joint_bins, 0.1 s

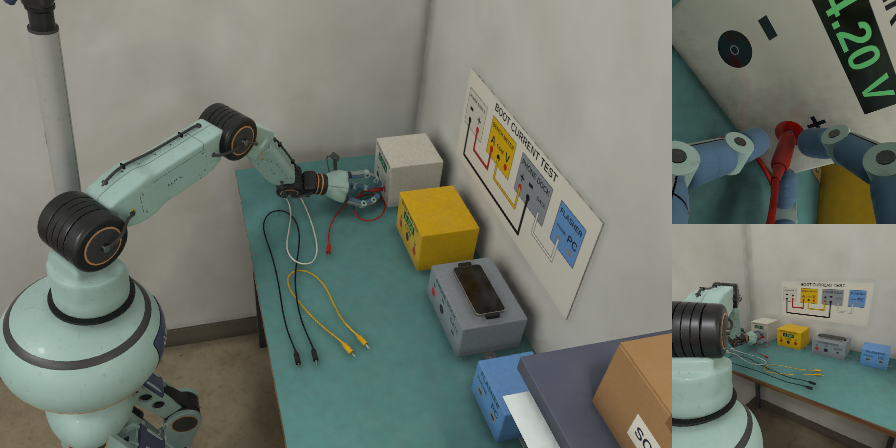R joints -40 73 68 51 -55 31, 670 390 42, 97 0 -25, 12 -87 48, 23, tips 0 -20 146, 16 10 146, -17 10 146. Torso joints 291. Base. Camera 220 -968 1119, 19 74 -65, 97 -23 2

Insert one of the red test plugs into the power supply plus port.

128 128 128 128 128 127 42 128 128 128 128 128 128 128 128 128 128 128 128 128
